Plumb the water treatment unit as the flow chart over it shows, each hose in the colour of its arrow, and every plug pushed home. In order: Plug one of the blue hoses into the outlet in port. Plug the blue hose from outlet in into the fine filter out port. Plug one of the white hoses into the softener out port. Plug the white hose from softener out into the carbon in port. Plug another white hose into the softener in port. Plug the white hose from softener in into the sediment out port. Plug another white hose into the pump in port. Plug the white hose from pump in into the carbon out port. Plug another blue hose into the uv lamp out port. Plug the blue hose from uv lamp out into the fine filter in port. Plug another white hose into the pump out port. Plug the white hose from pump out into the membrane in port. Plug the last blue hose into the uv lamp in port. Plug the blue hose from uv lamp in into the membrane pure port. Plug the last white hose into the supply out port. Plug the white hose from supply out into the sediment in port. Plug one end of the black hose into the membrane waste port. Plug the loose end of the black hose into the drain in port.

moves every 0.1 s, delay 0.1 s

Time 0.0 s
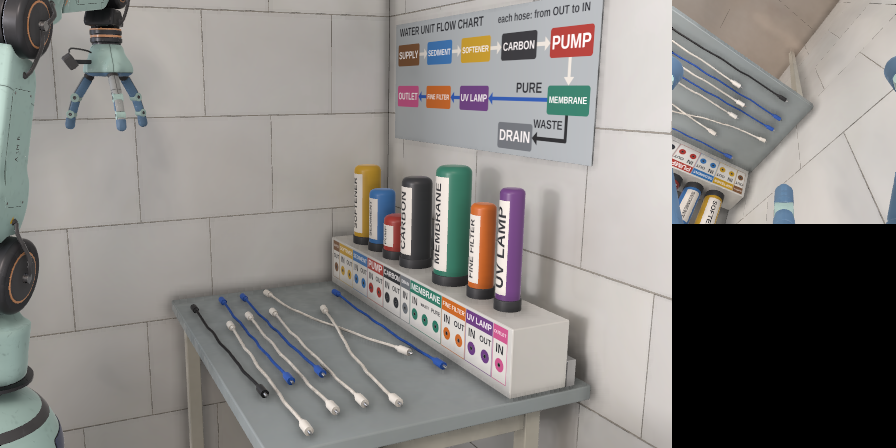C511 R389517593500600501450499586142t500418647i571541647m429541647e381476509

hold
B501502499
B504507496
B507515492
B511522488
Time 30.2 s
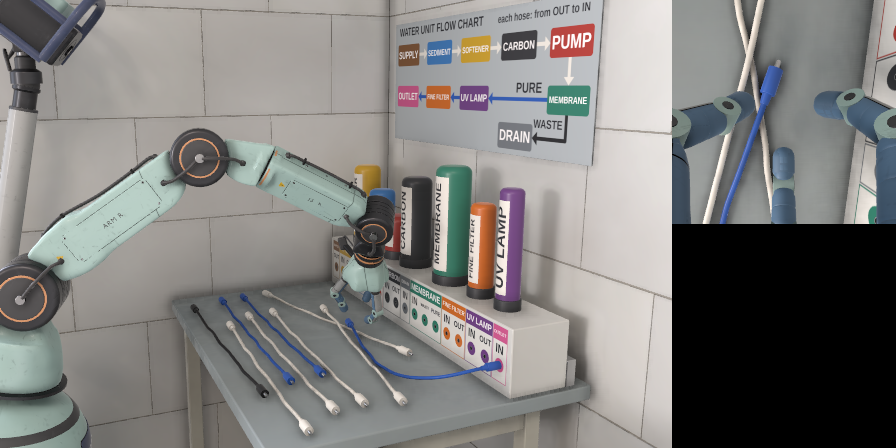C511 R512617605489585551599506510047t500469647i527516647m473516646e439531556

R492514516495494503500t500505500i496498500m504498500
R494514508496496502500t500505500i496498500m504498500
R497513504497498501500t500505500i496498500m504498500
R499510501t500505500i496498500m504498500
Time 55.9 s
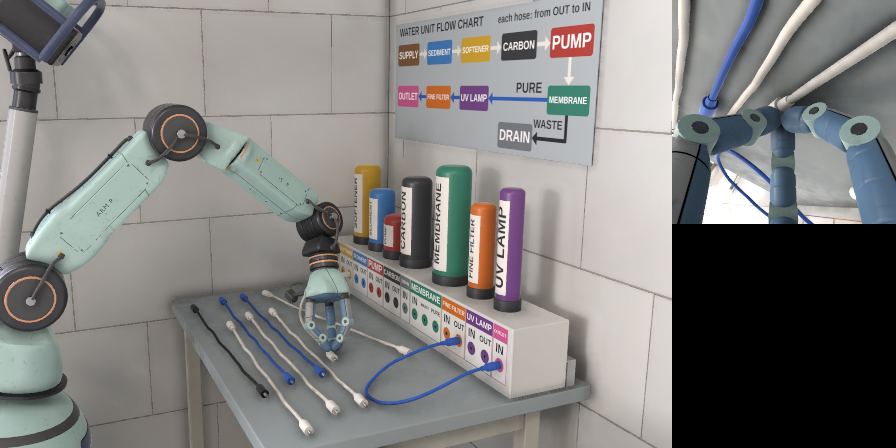C511 R499625570512588455588511545001t500488645i508503644m495502644e426521566

R500506501500500499500t500494501i508505502m490507502
R500505502499500497500t500493501i509506502m488508502
R499504503497499495500t500493502m490506502
R499503504496499494500t500495502
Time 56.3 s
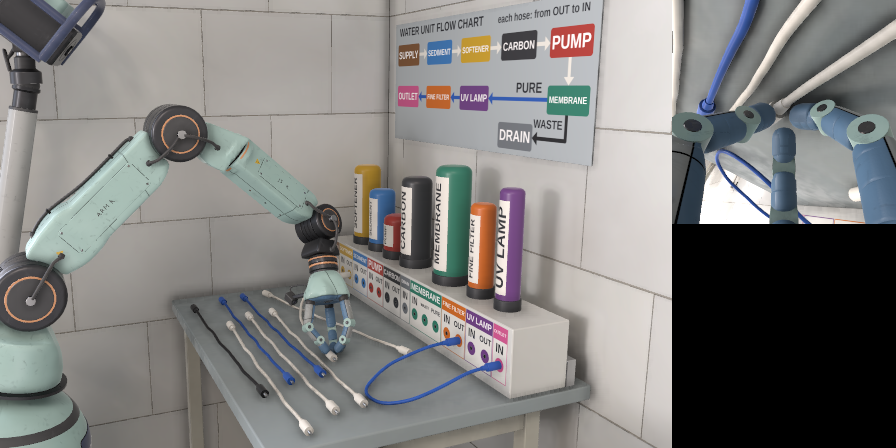C511 R499625570514588454589510545015t500483645i514508645m488507646e426521567

R499503503497500495500
R500503502498500497500i504502502
Ri505502502
Rt500501500i506502503
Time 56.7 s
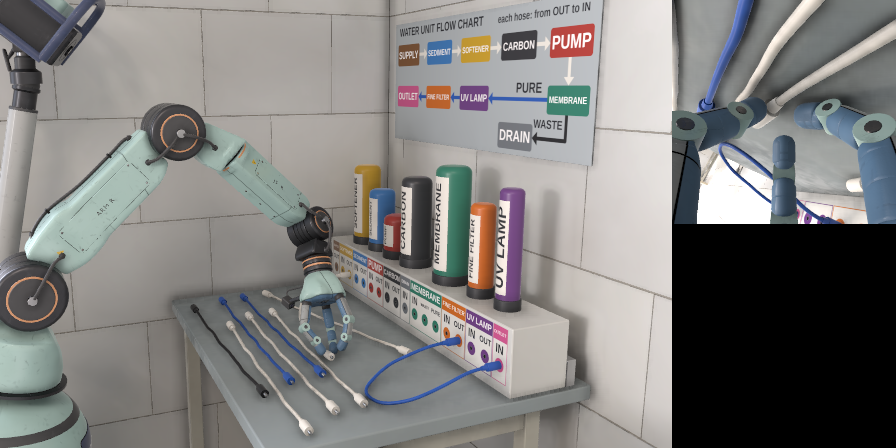C511 R498626571519585450589506545024t500477647i514509645m483510646e425521568

Rt500502499i507503503
R503504498i500499502m504498500
R509506492501502500500i499499501
R511509490m504498500
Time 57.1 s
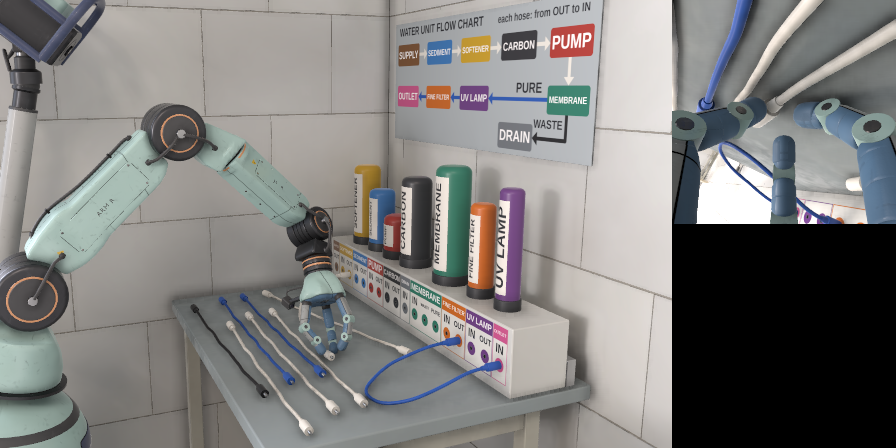C511 R498625571520584450589506546023t500477647i514508645m483510646e425521568

R508510493t500501500i498499501m504497500
R502507497i506503503m504497500
R501506498m504497500
Ri508504504m505498500
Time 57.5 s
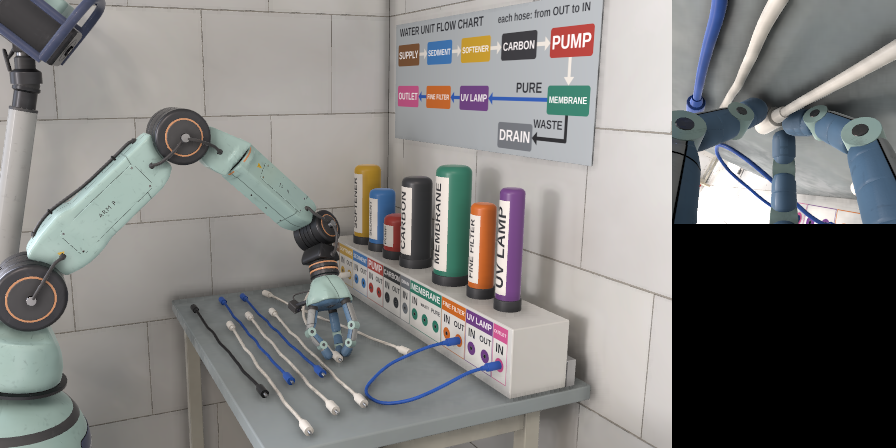C511 R501627569519585451590506544013t500478647i506504643m488507647e428523568

R501506498m505498500
Rm505498500
Rm503498499
Rt500513495i493495496m515490489
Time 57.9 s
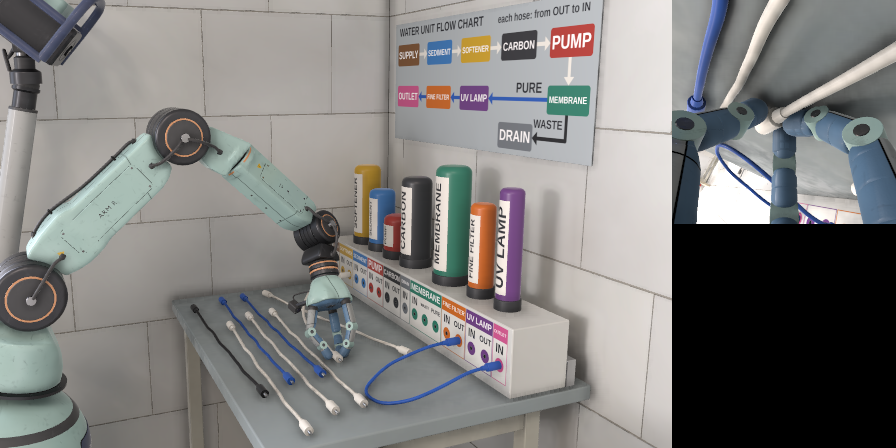C511 R501627569519585450590506544010t500478646i506504642m492505647e428523568

Rt500526485i478486482m530482472
Rt500537475i468480466m539477455
R501506499500500499500t500535476i469481467m537478457
Rt500534477m537478458
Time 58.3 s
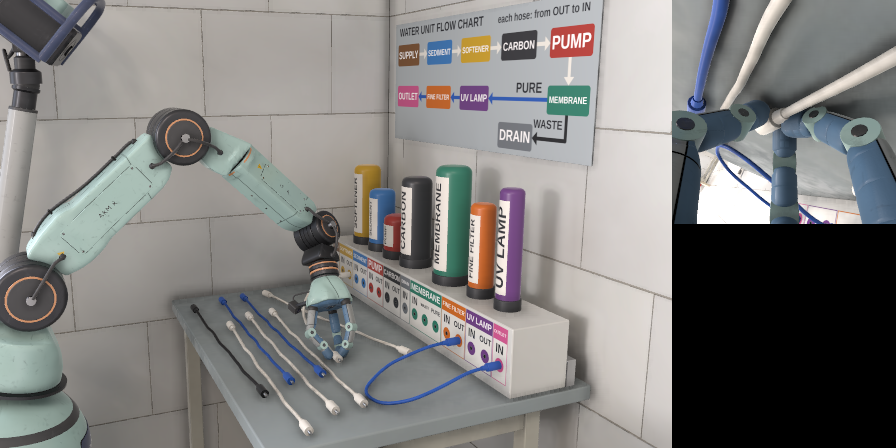C511 R501627568518585450590506544005t500480645i505504641m495504645e428523568

hold
Rt500533478
hold
R501499500
R501485501500498500500
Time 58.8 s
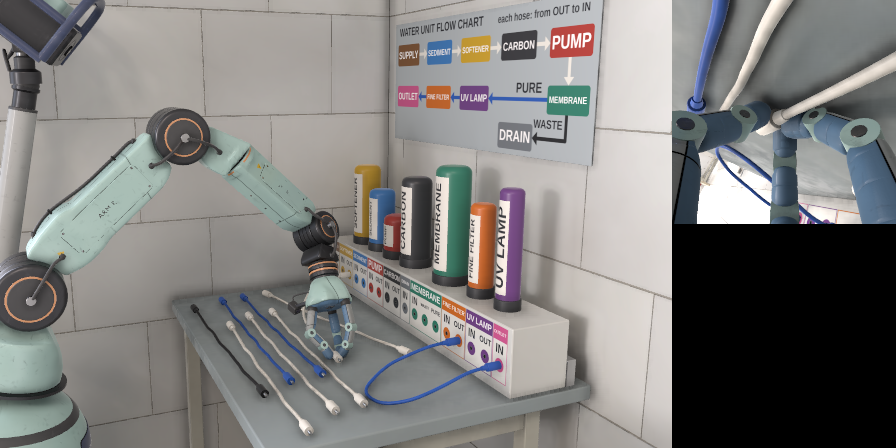C511 R501628568519585450590506544005t500481645i504504641m495504645e428523568

R501471505500491501500t500532480i471482470m535478461
R500463511500481502500t500527485i476484478m530481470
R500465518500473502500t500524487i479486482m528482474
R501471526499470503500t500525486i477485479m529481471
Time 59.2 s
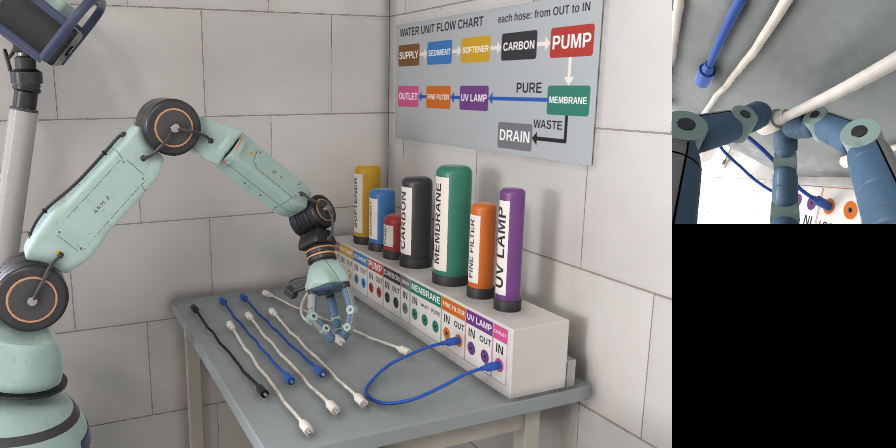C511 R502617571525585454582507557005t500481645i505504642m495504645e422517566

R502478532499470503500
R503486536499471503500t500529482i473483474m532479466
R503492538499470503500t500532480i470481470m535478461
R503496540499470502500t500529483i473483474m532479466
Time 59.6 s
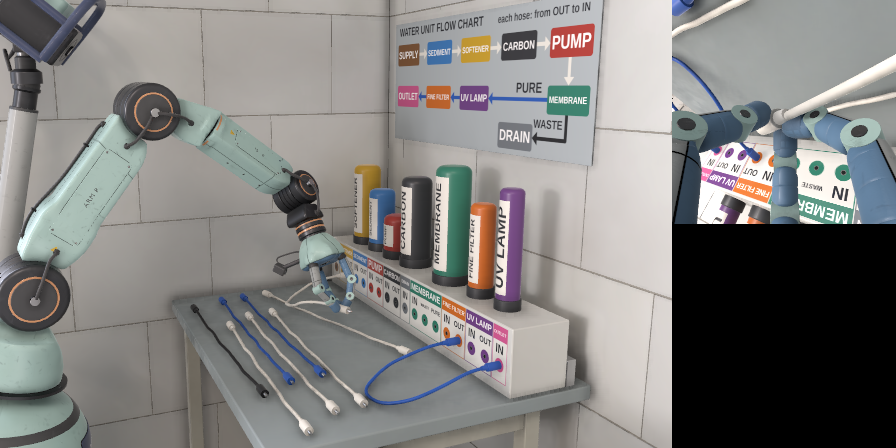C511 R503607584539586467549511586005t500481645i505504642m495504645e414511565

R503500540499470502500t500531480i471481470m535478461
R504503539499470502500t500528483i474483474m532479466
R507505538498470502500t500531480i471481470m535477461
R510507537498470501500t500533478i469480467m536477458
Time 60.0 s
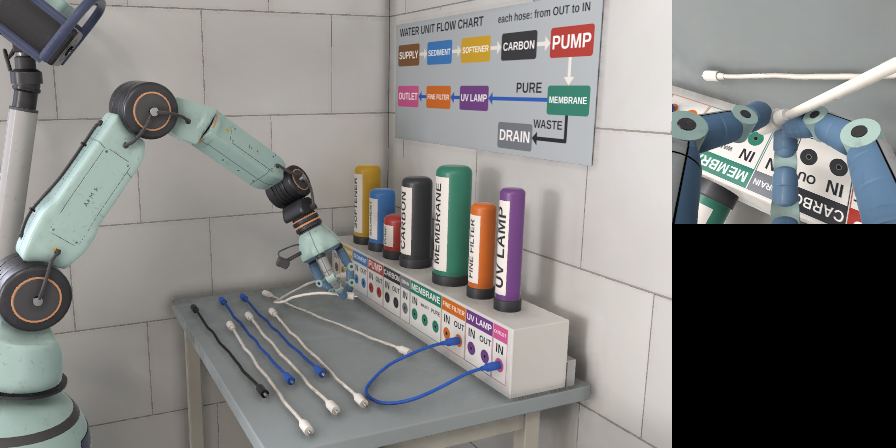C511 R504607602548586484506514599005t500481645i505505642m495504645e413511567

R514511534498471501500
R518515529498472501500
R519517522499475501500m536476458
R517516513500482500500
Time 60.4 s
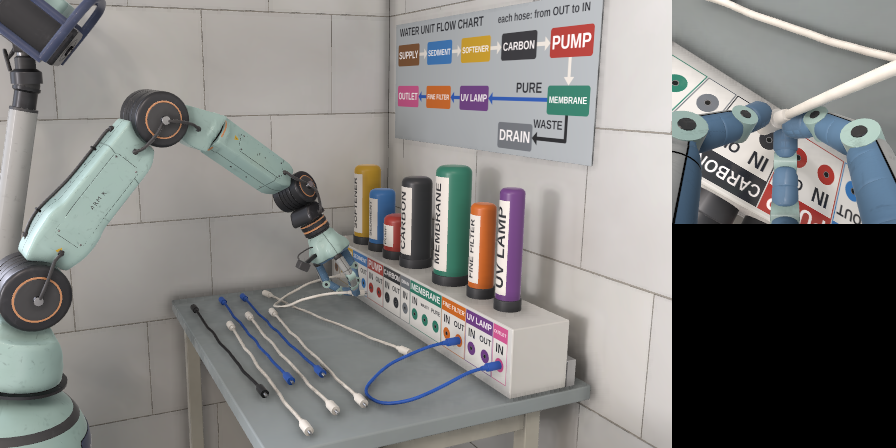C511 R510611618549587502464518591005t500482645i505505642m495504645e417515571

R512511506500490500500
R505505502500496500500t500531480i471481470m535477461
Rt500526485i475484478m530479470
Rt500523487i478486481m527481474
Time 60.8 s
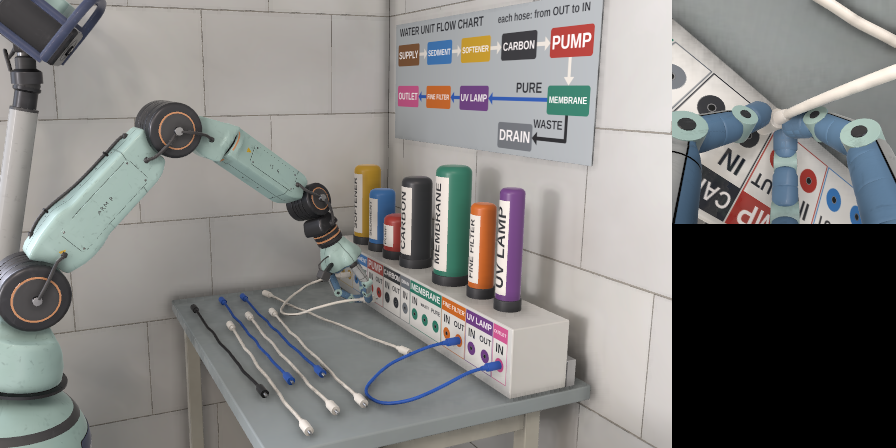C511 R515616622548587510448519583005t500482645i505505642m495504645e422520572

hold
hold
R503500501501500498500
R506501503502499496500
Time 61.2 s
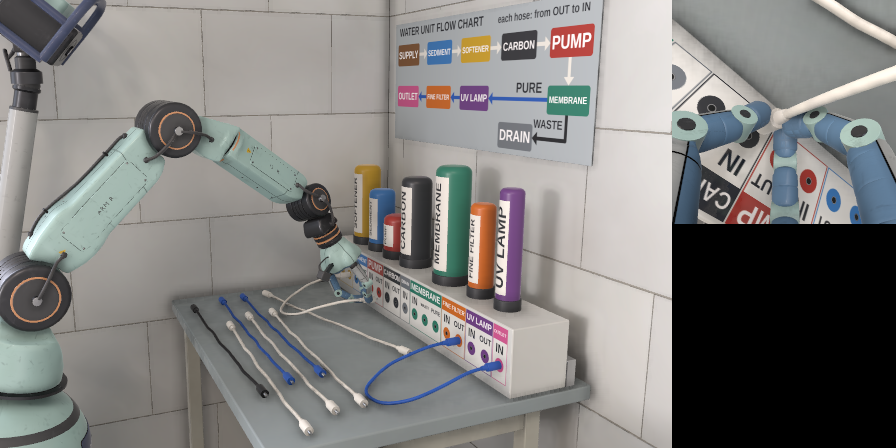C511 R515616622548587511448519583005t500481645i505505642m495504646e422520572

R508502504502499496500
R509502504502499497500
R508501504501500498500
R506499503
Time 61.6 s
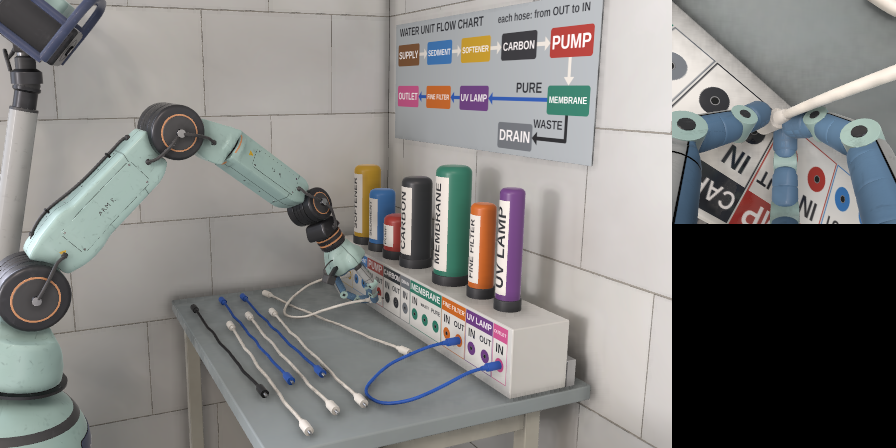C511 R518617623552584514448519583005t500481645i505505642m495504646e423521572

R505500502
R506500502
R506500502
R506500502t500527485i475484477m530478469
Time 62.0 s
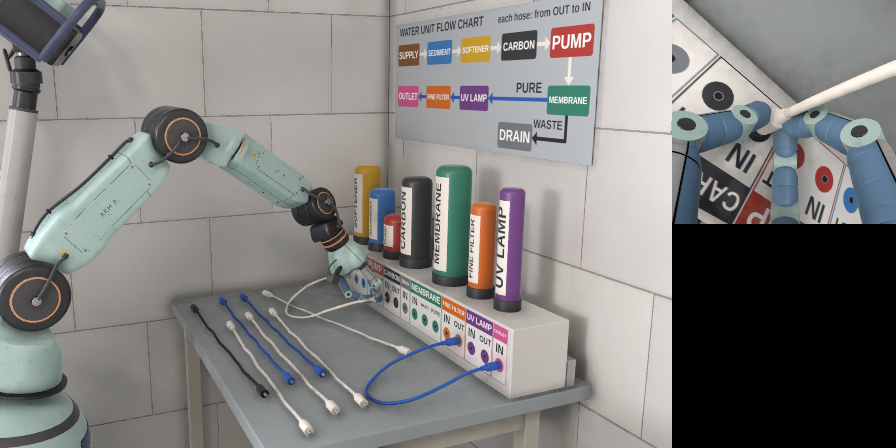C511 R521616624553584513448519583005t500481645i505505642m495504646e424522573

R507500503t500530481i472482471m533477463
R508500504t500532479i469480467m535475458
R508500504i469480466
R510500504t500533478i469480467m536478457
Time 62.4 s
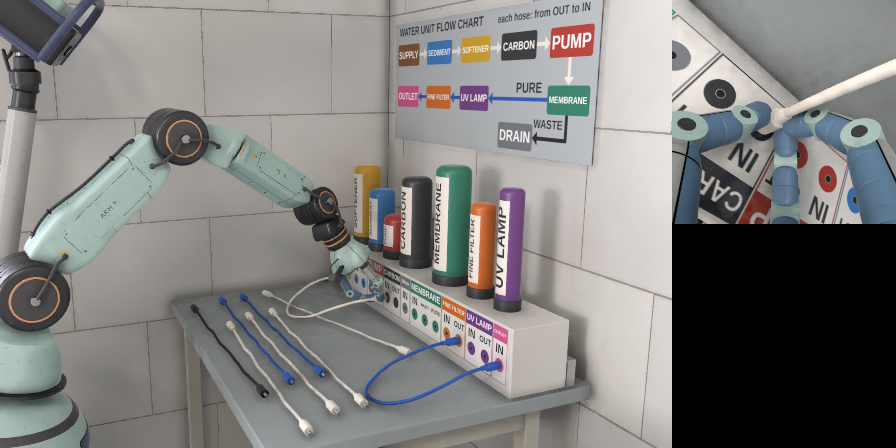C511 R521616625552584513449519584005t500481645i505505642m496504645e425523574

R511500505
R511501505
R509500504
hold
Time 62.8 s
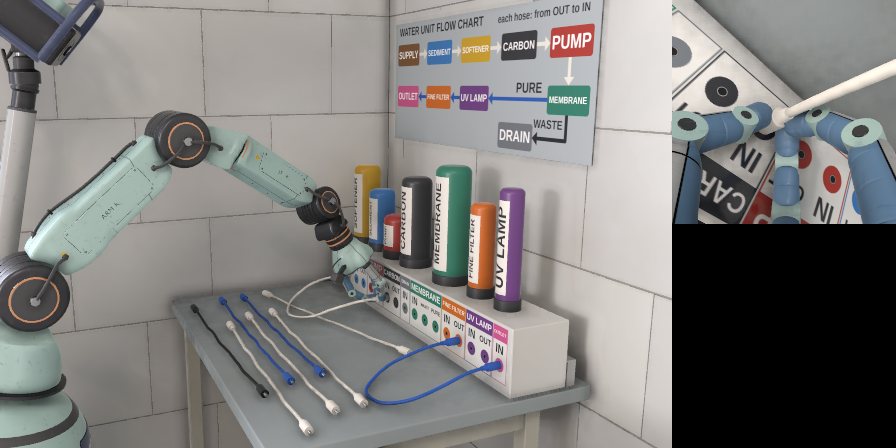C511 R523616625552584513449519584005t500482644i506505642m496505645e426525574

R509500504
hold
Rt500528483i472482473m532479465
R505500503t500512494i486491491m516490488
R501500501t500499500i500500501m499500500
R500501500t500497500i502501500m498501500
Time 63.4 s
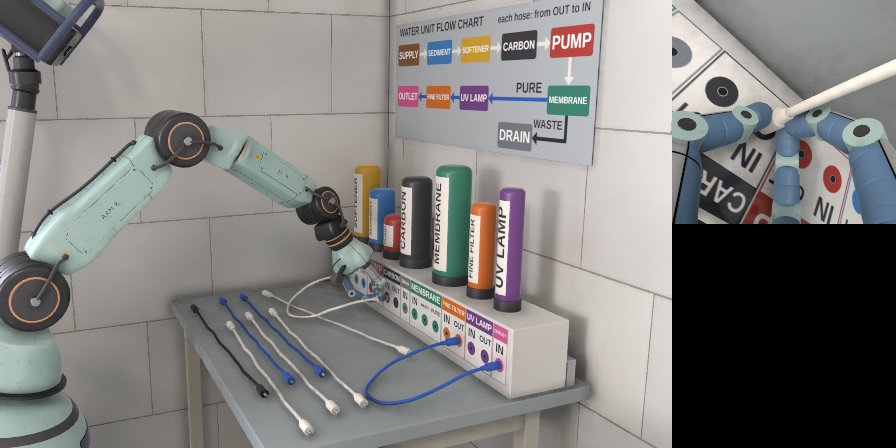C511 R522616625553584513449519584006t500482644i506506642m496506646e426524574

R500500500t500496500i504502500m497502499
R494494499t500484501i517509502m481510500
R486487498t500482501i523511503m479510500
R478480500498507504500t500489501i519509503m481508501
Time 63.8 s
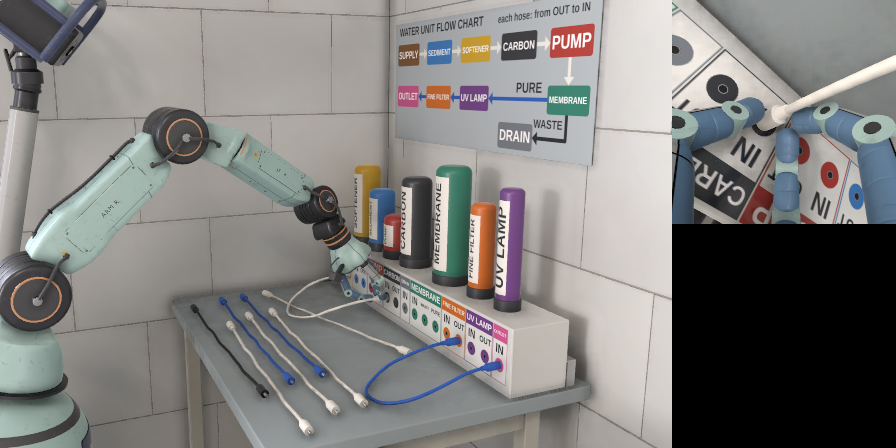C511 R521615625553584514448519584027t500471645i515511644m486511646e425523573

R473478503496517510500t500500501i510504502
R472479508495523514500
R473483510496524516500i500500501
R473487512497524516500
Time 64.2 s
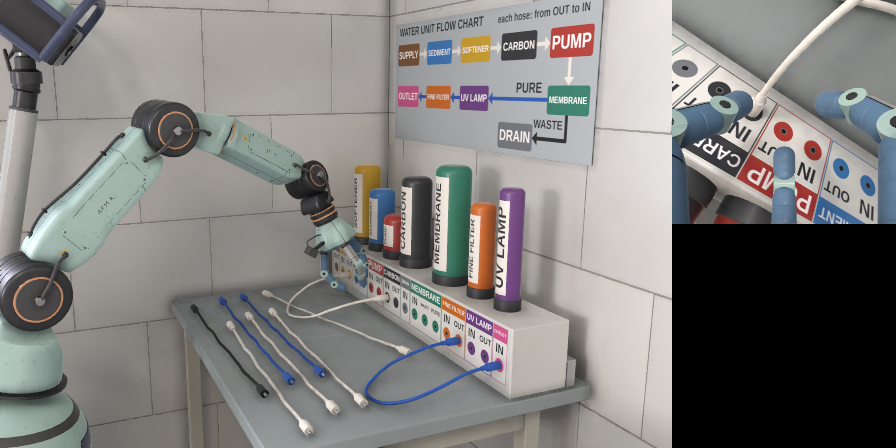C511 R509606626541591497468517593050t500467646i529517646m472516646e420519575

R473489514498524516500
R473492517500524517500t500499500m499500500
R474494518501525517500
R475497518503525516500
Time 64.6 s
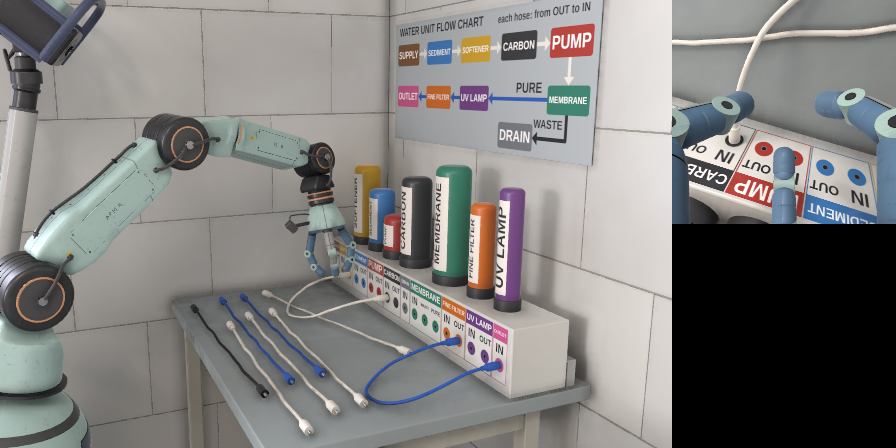C511 R497602632515598486498514599050t500467647i529517647m472516646e423526582

R476499519504524516500
R476499519506524515500
R476501520507524515500
R476502519508524514500
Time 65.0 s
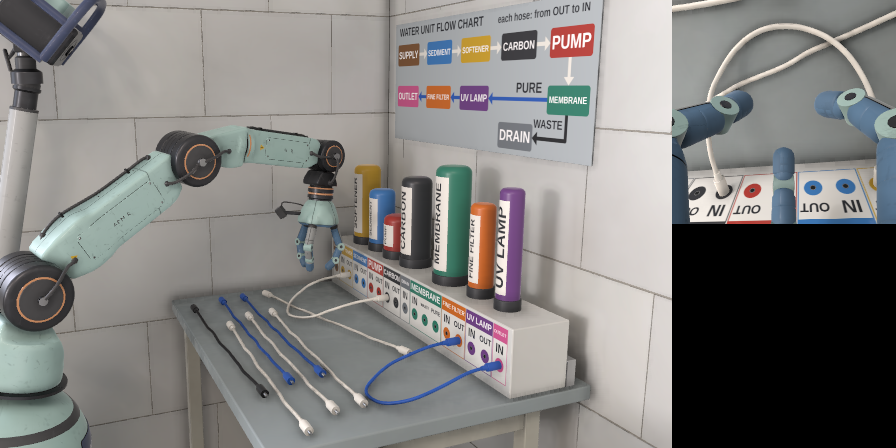C511 R485601640489599492531511594050t500467647i529517647m471516646e427535587

R476503519509524514500
R476503519511524513500
R476504519512524512500
R476507518512524511500
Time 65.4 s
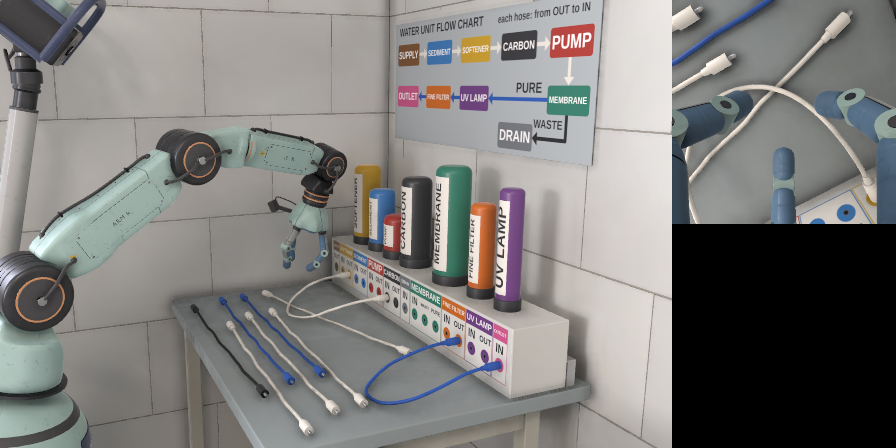C511 R474602648470595513560508580050t500467647i529517647m471516646e428534585

R477511518513524509500
R482513514511520507500
R489513509509515505500
R495509504505509503500
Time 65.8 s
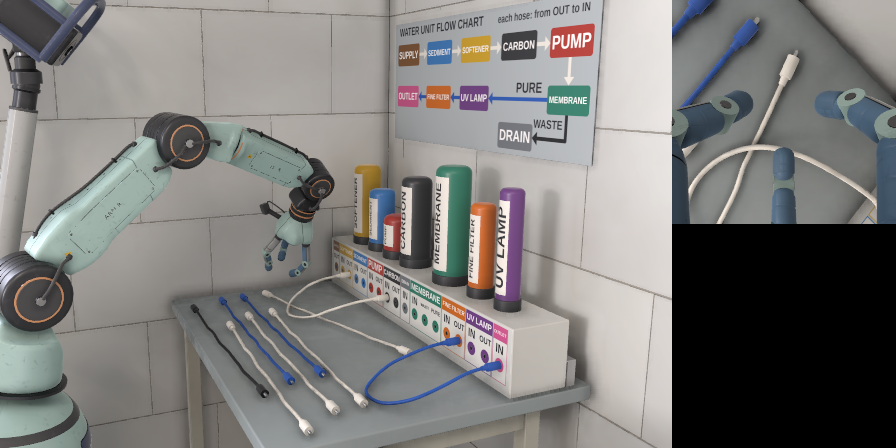C511 R466607656467587537581506559050t500467647i528517647m471516646e424526580

hold
R500500500
hold
R499501501t500503500i497498500m503499500
R493505510501498500500t500505500i496497500m504498500
R485511521501496500500i496497500
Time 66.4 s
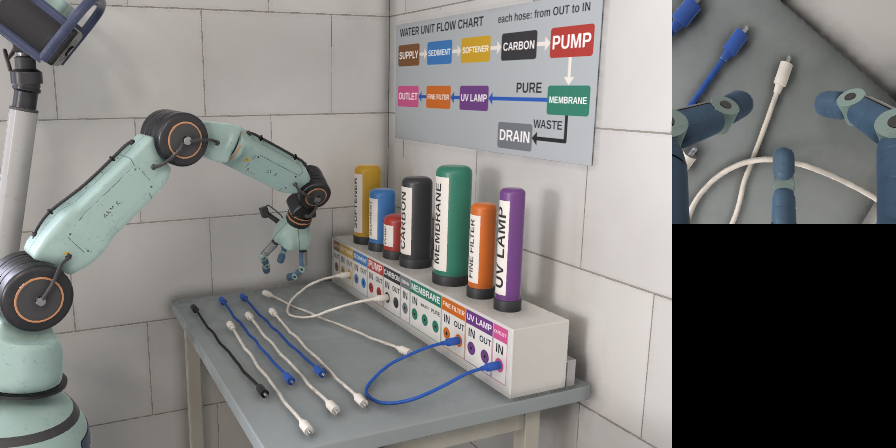C511 R465608657467585542584506555050t500467647i528517647m472516646e423524579

R483518524500496500500t500505500i496497500m504498500
R486523521500496500500t500505500i496498500m504498500
R493525513500496500500t500505500i496498500m504498500
R498525504t500505500i496498500m504498500
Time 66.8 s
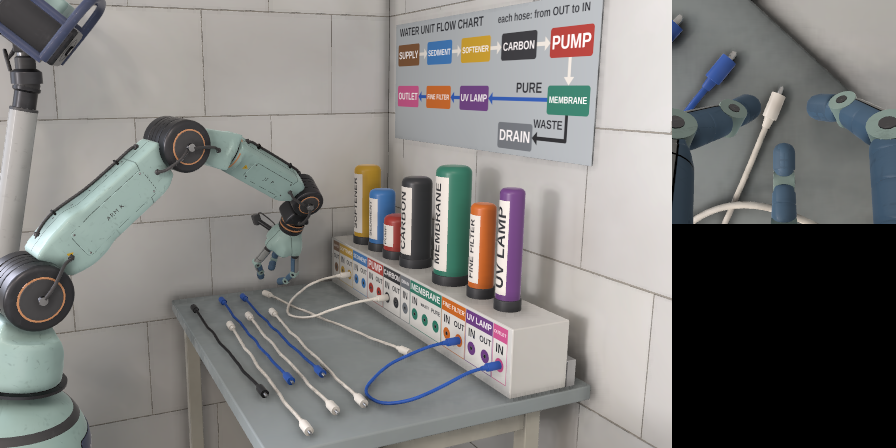C511 R458615665465585540580505559038t500473646i523513647m476514646e423529585

R501522499t500505500i496498500m504498500
R502517498t500505500i496498500m504498500
R501516498t500505500i496498500m504498500
R501516499t500505500i496497500m503498501
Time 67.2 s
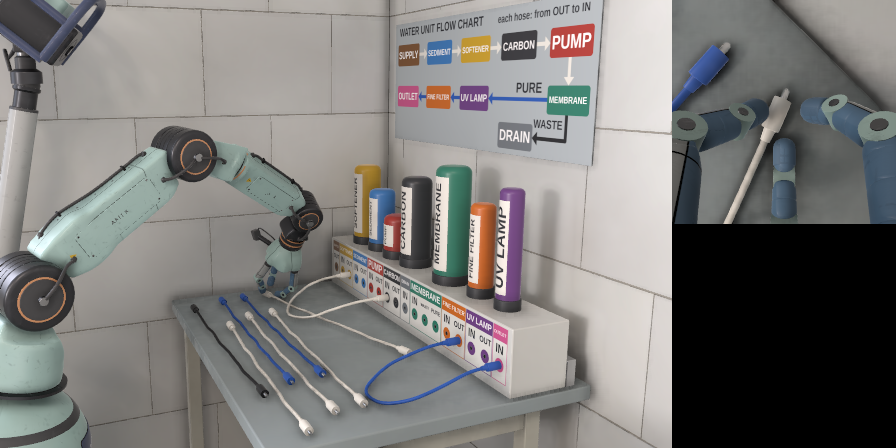C511 R458625666464585539579505561026t500480646i519511647m482511646e425533587

R499514500500500500500t500505500i496497500m499499503
R498510501t500499500i496497500m491502505
Rt500499500i495498500
R499510502i495498500
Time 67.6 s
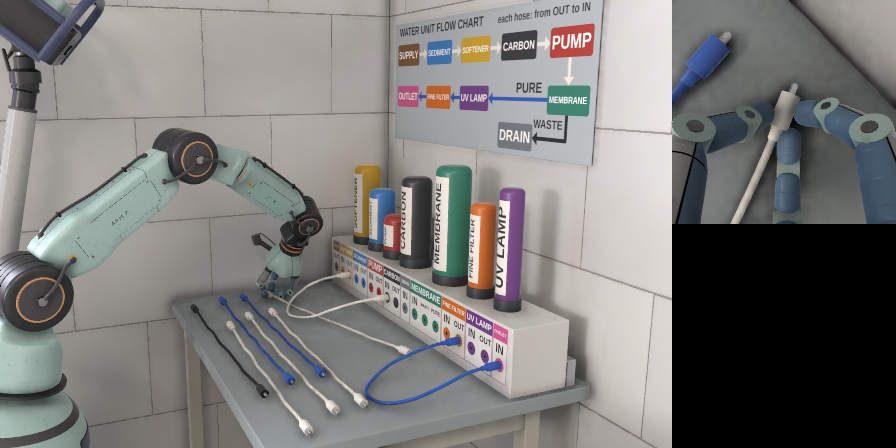C511 R459627665464585540579505561013t500483647i515508647m493508643e426534587

Rt500504499i494497497m496498502
Rt500519491i478487484m513489491
Rt500531480i465480466m526481476
Rt500535475i464477460m531479468
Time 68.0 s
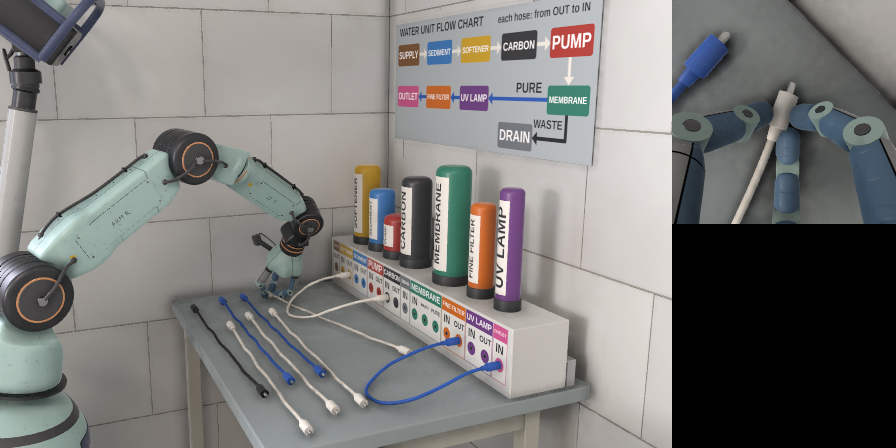C511 R459627666464585540579505561009t500483646i509507645m494507642e426534587

Ri467477463
hold
Rt500533477
R501505502
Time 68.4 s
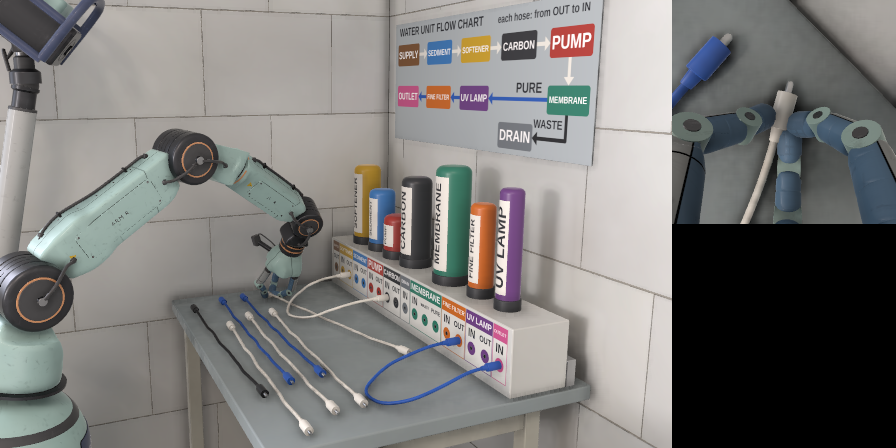C511 R458627666464585539579505561006t500485644i506507644m496507641e426534588

R501492502500502500500
R501478502500506500500
R502470501500516500500t500530480i470478468m527479473
R503472500499526501500t500526485i475481476m522482480
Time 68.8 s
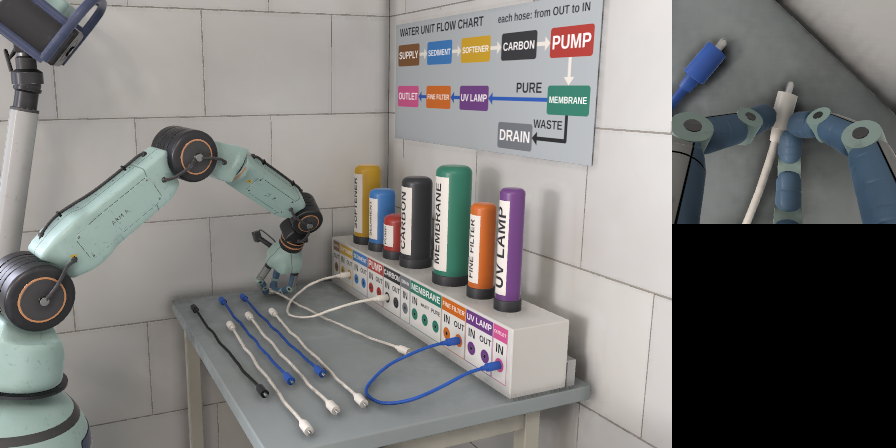C511 R459623666466585540582506558006t500485644i505508644m496508642e425531586

R504476500498529501500t500524486i477482478m520483482
R507478501498529501500t500525485i475481476m522482480
R510480503498530502500t500529481i472479471m525480475
R514483504499530502500t500532478i469478466m528479470
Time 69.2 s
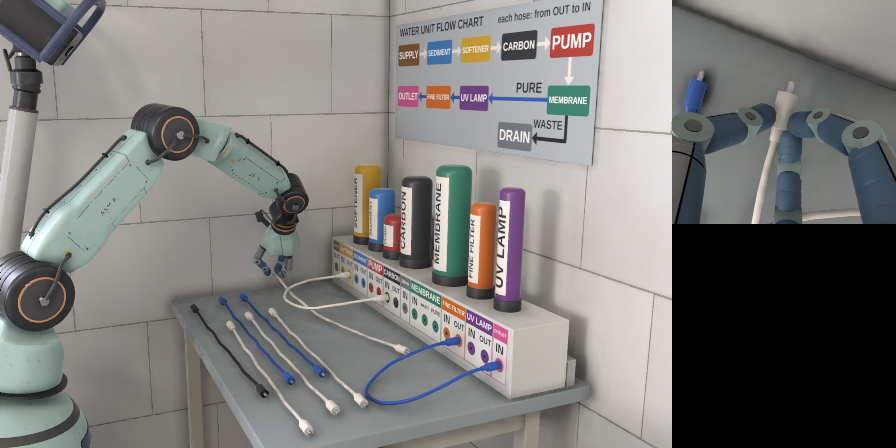C511 R461612667483585549598508520006t500485645i506508644m496508642e417521580

R518487504499530502500t500533477i468477463m529478468
R520492505499530502500t500531479i470478467m527479472
R521497506499530502500i469477466m528479471
R520501506499528501500t500533477i468477463m529478468
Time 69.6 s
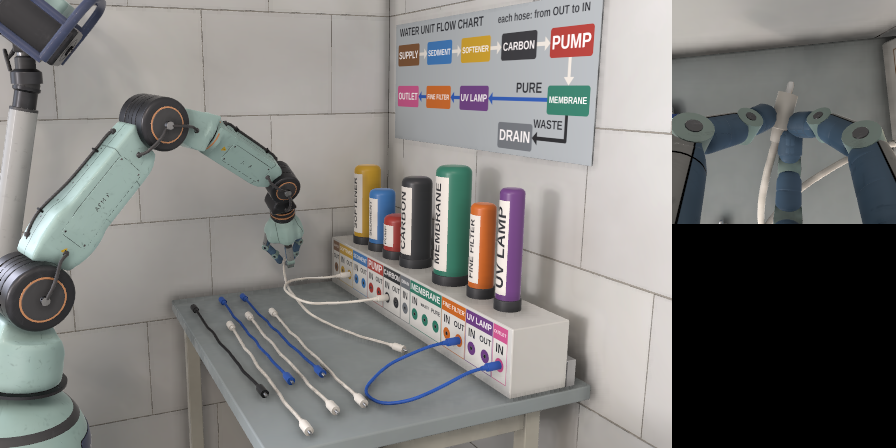C511 R469606669503586551596512476006t500485645i505508644m496508642e414517578

R519503506500527501500
R517504507501526502500
R516505507500524502500
R516507506500524501500t500528482i472479472m524480476
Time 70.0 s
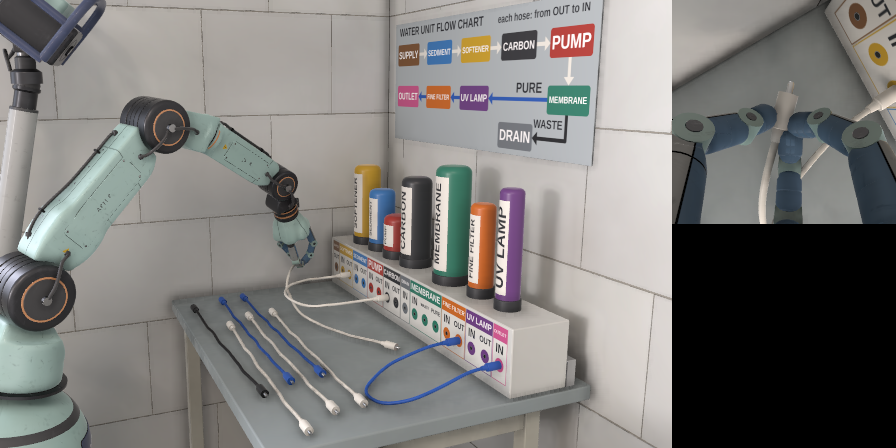C511 R478607671520586547579515440006t500486644i505508644m496508642e414519581

R515508506501524501500t500525485i475481476m522482480
R514509507501523501500
R515510507501524501500t500524486i476481477m521482481
R514511507501524501500i476482478m520483482
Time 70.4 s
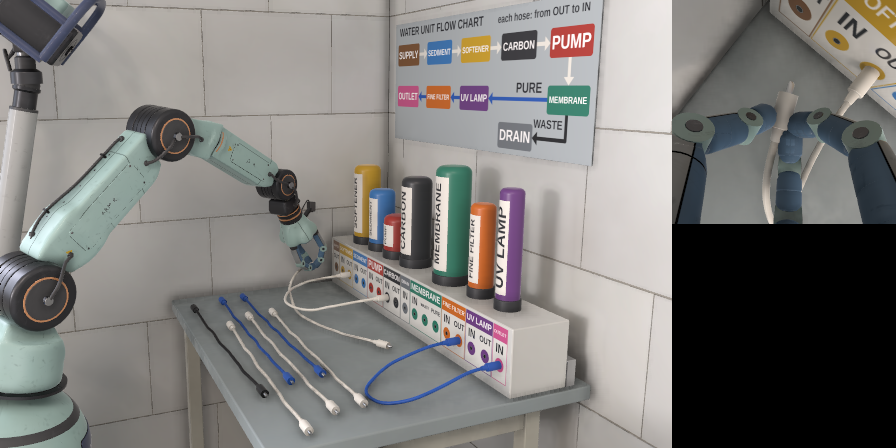C511 R485611674533586538553517417007t500485645i506508644m496508642e415523587

R512511507501520501500t500526484i475481475m522482479
R510509506501514500500t500524486i476482478m520483482
R506505503
R502502501500502500500
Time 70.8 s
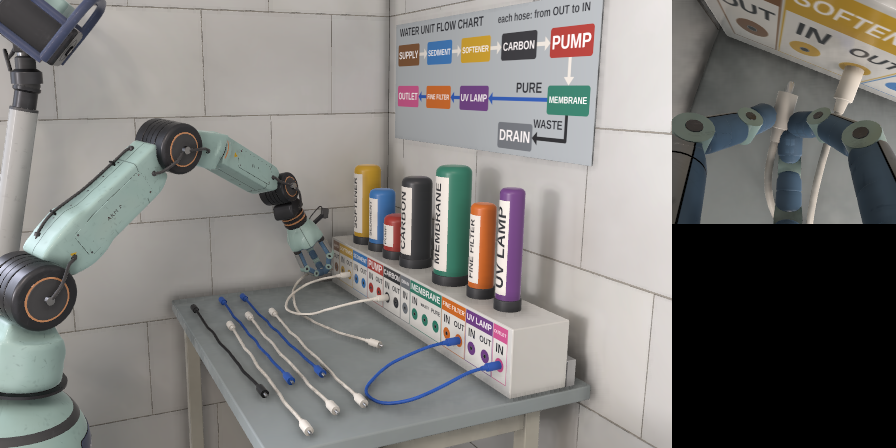C511 R490615677541587529527519406007t500485645i506508644m496508642e417530593

hold
R499500500
hold
hold
R502500501500501500500
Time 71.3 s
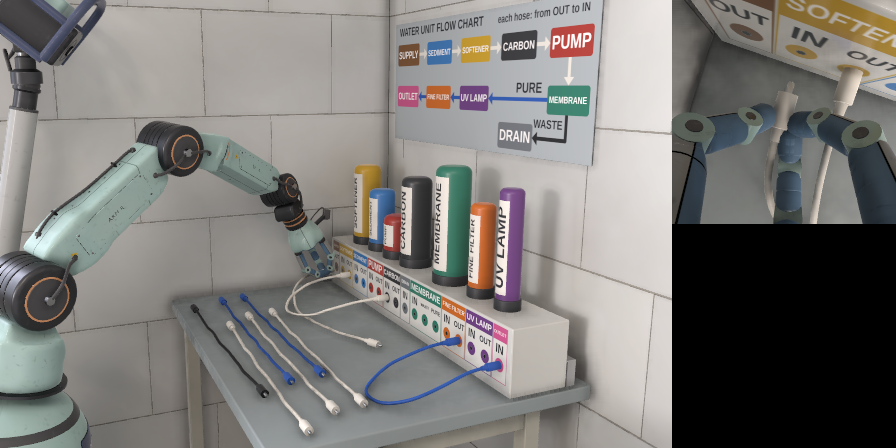C511 R491616677541587528526519405007t500485645i506508644m495508642e417531594

R505501503501502500500
R508502504501502500500
R509502504501502500500
R508501504
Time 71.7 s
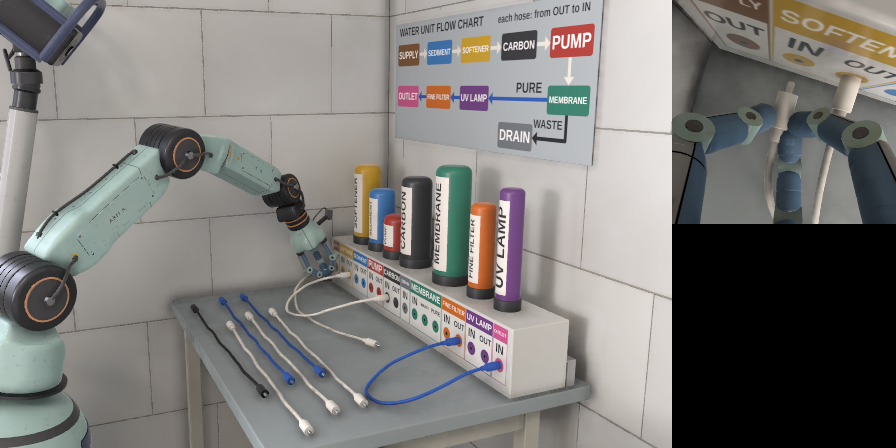C511 R493616678542586528524520405007t500485645i506508644m495508642e418533595

R507500503
R506500502
R505500502
R505500502
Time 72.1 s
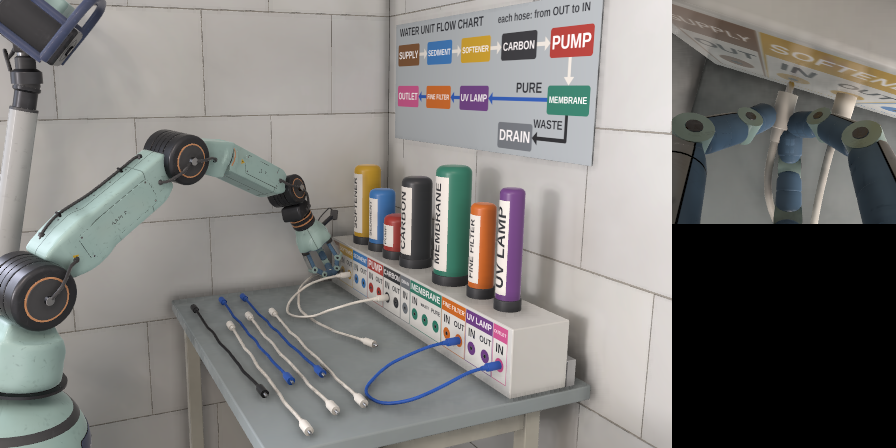C511 R496616680542586528523520405007t500485645i506508644m495508642e420535596

R506500502t500526484i475481475m522482479
R507500503t500529481i472479471m526480475
R508501503t500532478i469477466m529478470
R508501503t500533476i468476463m530477467
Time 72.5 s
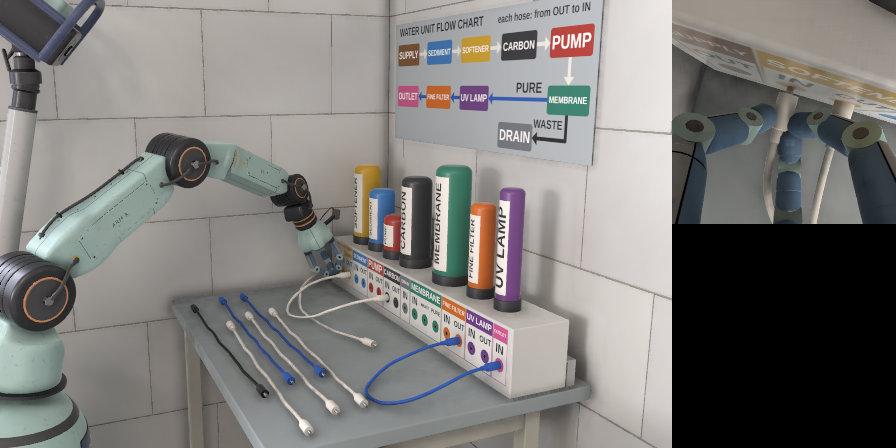C511 R497616680542586528523520405007t500486645i505508644m495508642e420537597

R510500504t500532477
R511501505
R512501505
R510501503
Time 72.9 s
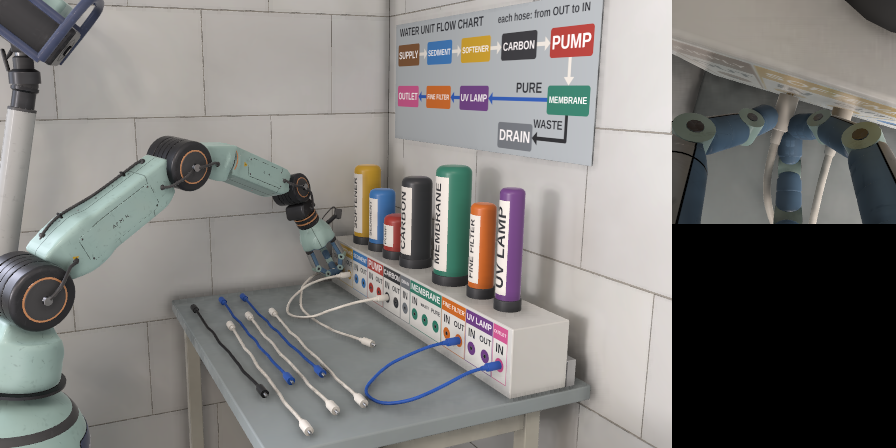C511 R498616681542587528523520405006t500486644i504509643m494509642e421539597

hold
hold
R504500501t500530479i469477465m531478469
R500500500t500519488i480484480m520485483
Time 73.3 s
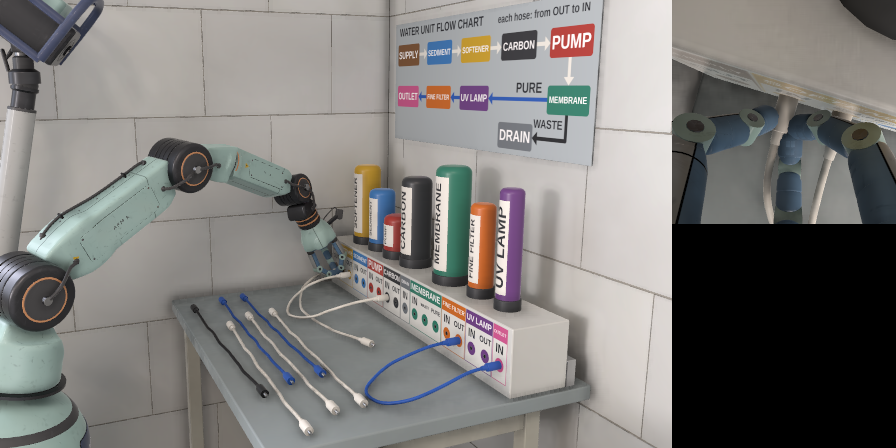C511 R498616681541587528523520405007t500487644i504509643m494509642e421540598

R500500499t500497499i504499498m496499499
R500499498t500482502i521509502m479509504
R495492495t500480502i522509503m478509505
R489485490500498501500t500482503i520508504m478508505
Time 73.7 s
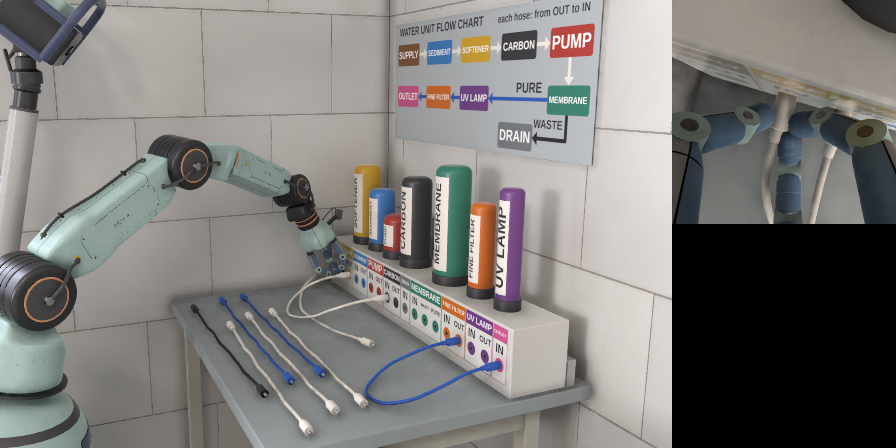C511 R498616680542586528523520405014t500481644i509509643m491510642e421538597

R488480483499492503500t500493501i513504502m490503502
R490481477497486506500t500499500i505501500
R493484475496482508500t500502500i502500500
R496487474495480509500
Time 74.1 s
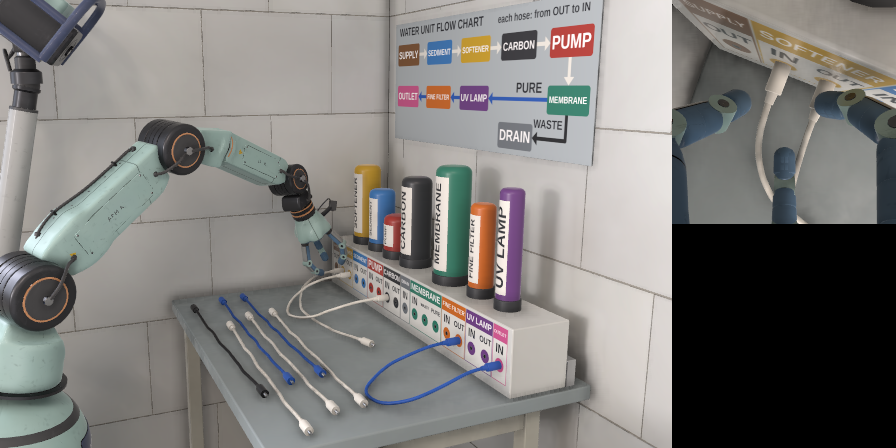C511 R493609674535588531532519407052t500465647i529517647m471517647e419529590

R498489471494478510500
R500490469493476510500
R502491467492475509500
R504493466492474508500
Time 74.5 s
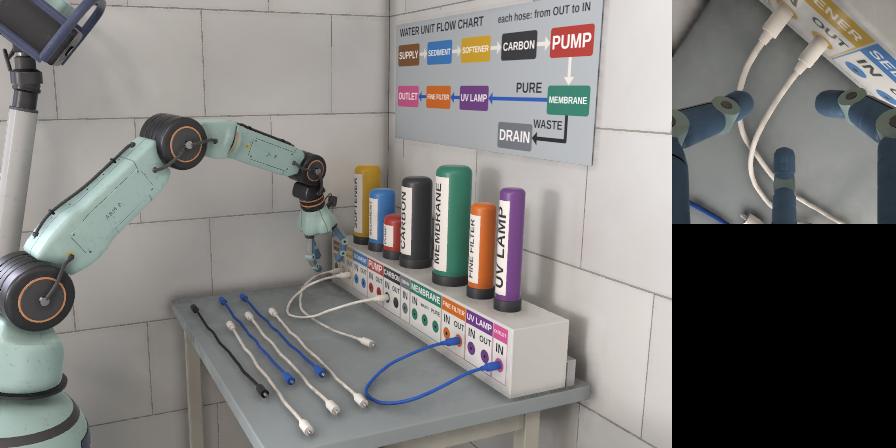C511 R492604661514594531558517420051t500467647i529517646m471517647e422527584

R506495466491474508500
R507497465489474507500
R506498465488474506500
R506499465488474505500
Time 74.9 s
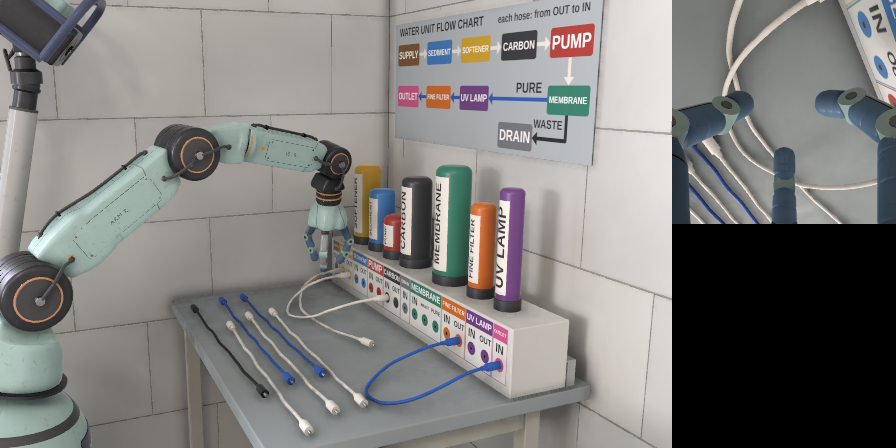C511 R494601646494598519583516446051t500467647i529517646m471517647e429532582

R507500465488475503500
R507501466488475502500
R507502465487474501500
R508502466487474500500
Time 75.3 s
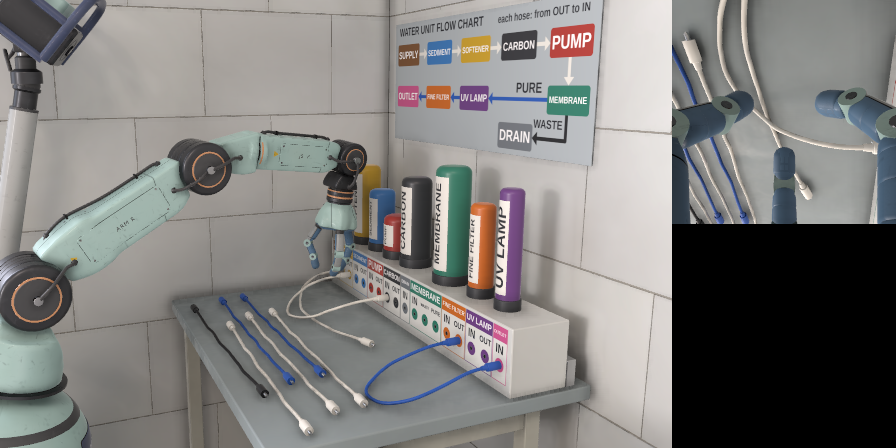C511 R496601631486599498597513478051t500467647i529517646m471517647e434539583

R508503467488474499500
R509504468488475498500
R509505468488475496500
R510506468488474495500
